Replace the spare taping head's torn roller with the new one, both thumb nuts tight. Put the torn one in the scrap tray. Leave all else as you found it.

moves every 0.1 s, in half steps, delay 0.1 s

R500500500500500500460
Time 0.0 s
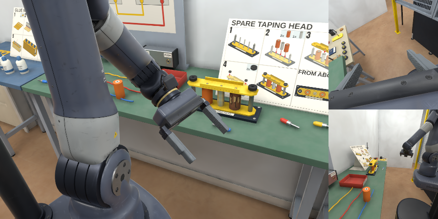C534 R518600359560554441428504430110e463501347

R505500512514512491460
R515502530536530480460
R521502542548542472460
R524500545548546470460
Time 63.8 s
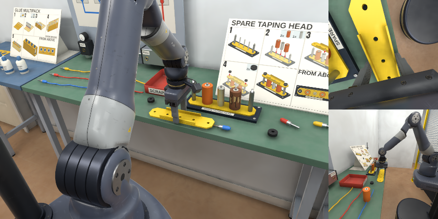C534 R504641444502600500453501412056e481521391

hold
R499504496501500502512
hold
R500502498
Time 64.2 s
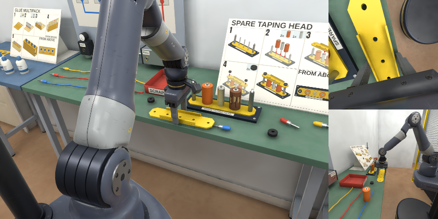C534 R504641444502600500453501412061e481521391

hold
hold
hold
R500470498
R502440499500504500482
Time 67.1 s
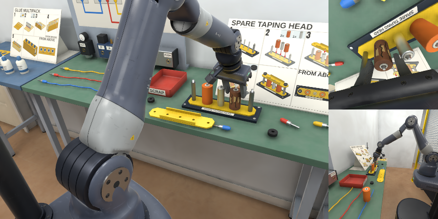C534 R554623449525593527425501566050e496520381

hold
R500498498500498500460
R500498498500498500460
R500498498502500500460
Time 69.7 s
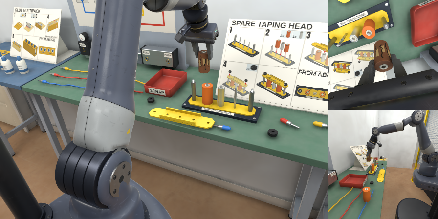C534 R528596473519593530414501551038e481516384

R424498566502484500500
R424498568500484500500
R424502568500486500500
R426510567502486500500
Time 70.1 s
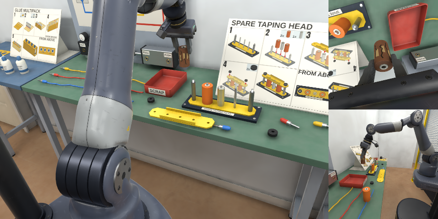C534 R511595489516593532409501541038e477521393

R432528562502486500500
R440548553502488500500
R456570537502492500500
R473580520502494500500
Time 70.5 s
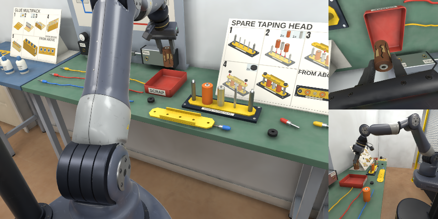C534 R496602503513593534405501532038e472529403

R488554507
hold
hold
hold
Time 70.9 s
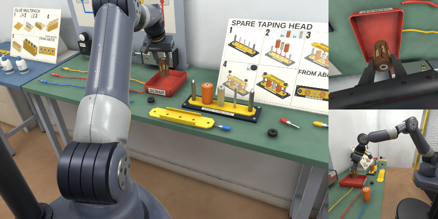C534 R493613507512593535404501529038e471534407

R500498498
R500512498
R500534498
R501550496
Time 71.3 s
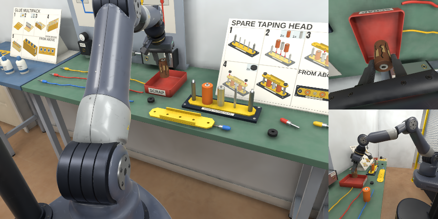C534 R493616507511593535404501529038e471534408

R501554496
R501544496
R500528498
R501512496
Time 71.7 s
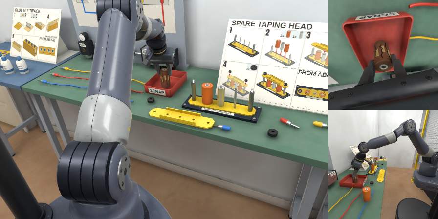C534 R493626507511593534404501529038e472538410

R499506496
hold
hold
R500506498500500500518
hold
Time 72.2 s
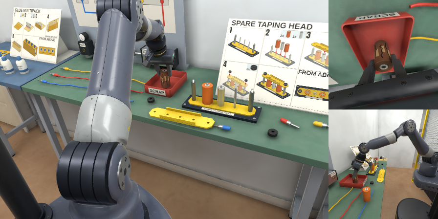C534 R493627507512593535404501529038e472538411

R500504498
hold
hold
hold
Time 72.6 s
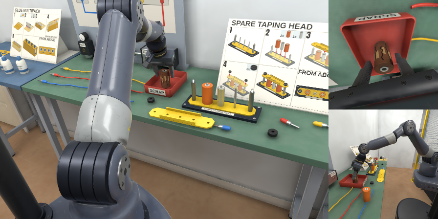C534 R493628507512593535404501529056e472539411

hold
hold
R499470498
R497444497500498500504
R478434491500494500500
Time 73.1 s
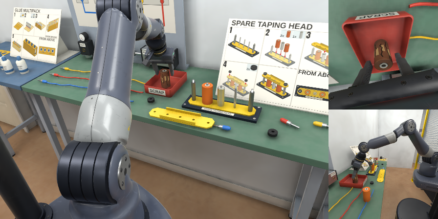C534 R493624507512593535404501529056e472538410

R453440482500490502500
R424456474500484502500
R405476469498478500500
R395488466500476500500
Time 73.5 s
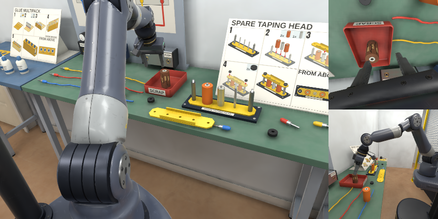C534 R480613503508593536402501520060e468530405

R397492465500476500500
R397490465500476500500
R399494467502476500500
R405510467501478502500
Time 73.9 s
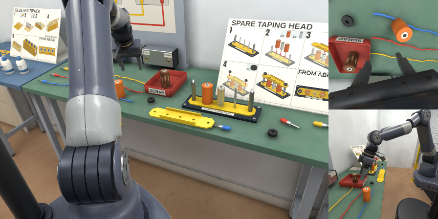C534 R457612496502593537400501501060e459523398

R419526470500482502500
R451520482500488500500
hold
hold
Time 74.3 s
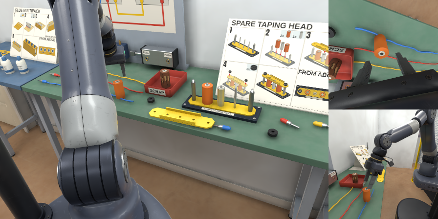C534 R443616491497593537401501490060e453522396

hold
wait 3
R502500499
hold
hold
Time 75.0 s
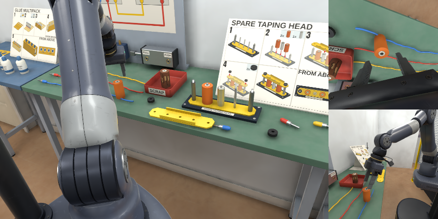C534 R443616491497593537401501490060e453522396

hold
R502520507502500500492
R503542513
R502550509
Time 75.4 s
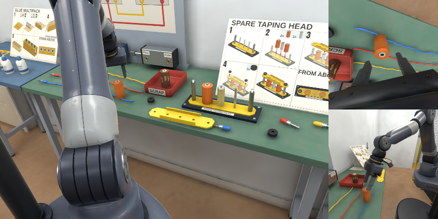C534 R443617492497593537401501490060e453523397

R502546500
R500534498
R500516498
hold
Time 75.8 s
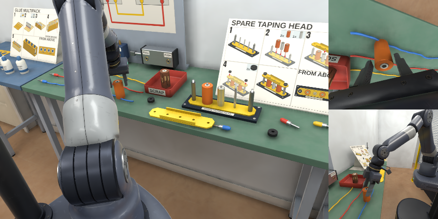C534 R444628494497593537401501490052e452527402

hold
R500498498500500500460
R500498498500500500460
R500498498500500500460
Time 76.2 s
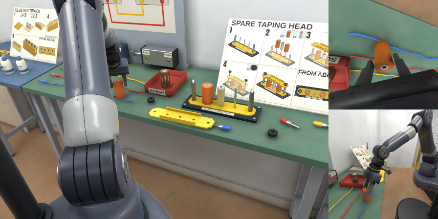C534 R444628494497593537401501490043e452527402

R500498498500500500461
hold
hold
R505462497
R510426494500502500500
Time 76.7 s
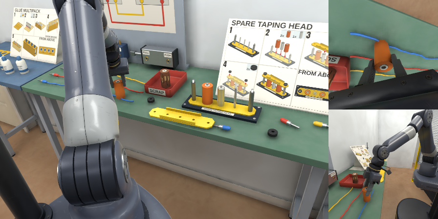C534 R444628494497593537401501490038e452527402

R528408488500506500500
R550414479498510500500
R571430470498514500500
R585448465498518500500
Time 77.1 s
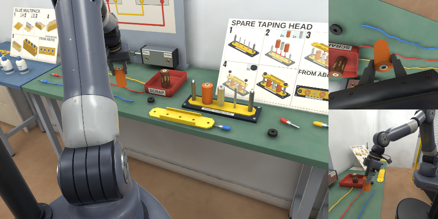C534 R450611491499593537400501494038e455520394

R593466463498520500500
R598476460498522500500
R601482458498522500500
R601482456499522498500
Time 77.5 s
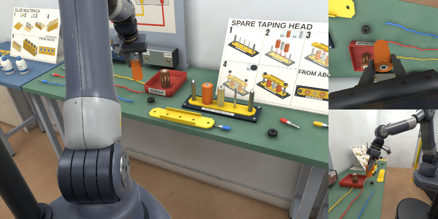C534 R469603483504593536400501509038e462514386

R601484456499522498500
R599484458500520498500
R599484458500520498500
R598482460500522498500
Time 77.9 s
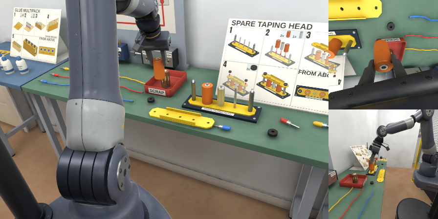C534 R489600475509594534403502523038e468511379

R601484458500522498500
R601484458500522498500
R601482456500522498500
R599482458500522498500
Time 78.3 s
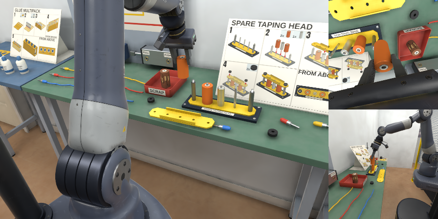C534 R513597465516593532408502540038e474510375

R601484458502522499500
R598484460502520499500
R601486458503520497500
R598494460503522497500
